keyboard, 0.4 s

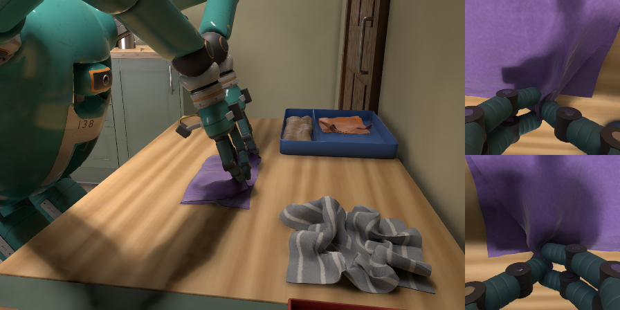R 12 276 690, 35 93 -5, 16 0 99, 0, tips 0 -4 141, 12 7 144, -12 2 143. L 39 276 847, 36 93 -6, 17 0 99, 0, tips 0 6 143, 12 -9 145, -12 -8 145. Base. Camera 318, 0 32 95, 100 1 0

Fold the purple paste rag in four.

R> a1 f11 i1 j6 L> a2 f11 i1 j6
